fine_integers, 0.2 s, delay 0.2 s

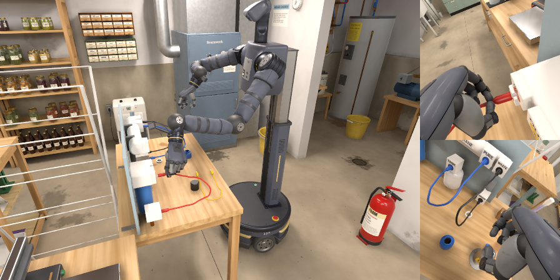R 468 5 272, -3 14 -99, 97 23 0, 8, tips 18 30 106, 18 64 108, 6 43 74, -10 41 66, -21 40 60. L 611 536 187, 33 7 -94, 22 -98 0, 0, tips 18 -38 106, 19 -52 109, 6 -45 62, -10 -43 56, -22 -42 50. Base. Camera 595 1388 766, -16 -88 -45, -98 19 -1
46780,509,27169,-18831,-23711,-1293,806,1755,3033,10610,1765,6367,10765,621,4312,7404,-968,4054,6607,-2109,3957,5961,61082,53626,18717,-30416,-3399,-5257,0,1791,-3804,10649,1911,-5206,10894,628,-4546,6230,-984,-4304,5559,-2201,-4242,5033,0,0,0

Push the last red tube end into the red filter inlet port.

46885,539,27116,-18831,-23707,-1283,818,1751,3027,10611,1763,6331,10759,661,4346,7352,-979,4068,6525,-2090,3958,5975,63074,53748,18825,-30376,-2338,-6359,0,2074,-6003,9103,2395,-3046,9045,627,-4548,6246,-995,-4327,5556,-2153,-4210,5053,-9,0,11
